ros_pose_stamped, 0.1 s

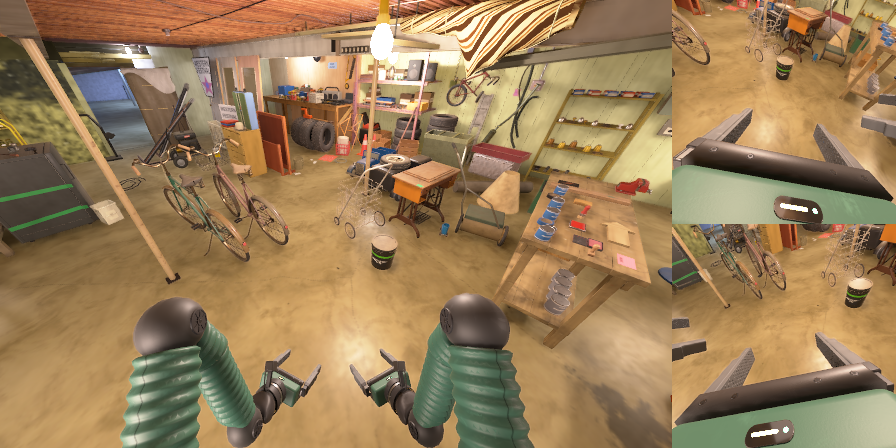R 466 -108 1065, 75 35 -57, 42 -91 0, 105. L 465 111 1065, 74 -34 -57, -41 -91 0, 105. Base. Head 0 35. Camera 121 -1 1860, 82 0 -57, 0 -100 0
right_pose: {position: {x: 0.4656, y: -0.1078, z: 1.0648}, orientation: {x: -0.865, y: -0.192, z: -0.453, w: 0.100}}
right_gripper: {position: 0.1047}
left_pose: {position: {x: 0.4646, y: 0.1107, z: 1.0653}, orientation: {x: 0.868, y: -0.186, z: 0.450, w: 0.099}}
left_gripper: {position: 0.1055}
base: {forward: 0.0000, left: 0.0000, turn_left: 0.000}
head: {pan: -0.001, tilt: 0.610}

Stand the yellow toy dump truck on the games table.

right_pose: {position: {x: 0.4657, y: -0.1072, z: 1.0647}, orientation: {x: -0.864, y: -0.193, z: -0.454, w: 0.100}}
left_pose: {position: {x: 0.4647, y: 0.1113, z: 1.0651}, orientation: {x: 0.867, y: -0.186, z: 0.451, w: 0.100}}
base: {forward: 0.0403, left: 0.0008, turn_left: 0.002}
